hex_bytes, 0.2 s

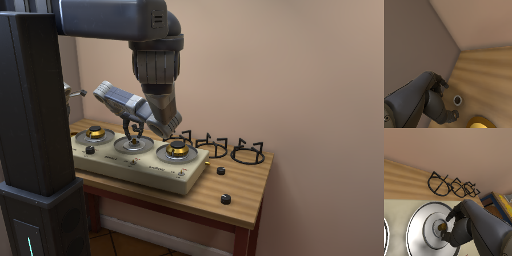R -228 516 1170, 0 100 -1, 87 1 50, 12, tips 14 27 124, 15 66 125, 7 43 68, -10 40 60, -21 40 55. L -631 570 1450, 0 100 0, 49 0 -87, 39, tips 15 -9 124, 15 -84 126, 6 -44 74, -10 -40 66, -22 -40 59. Base. Camera 637, 1 37 93, 100 -3 0

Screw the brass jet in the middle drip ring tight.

8057FB7FD7FB7F22EDDEC8008008008008008008008098168018078107FF7F480A800800800800800800974800800800800800800800800800800800800800800800800800800
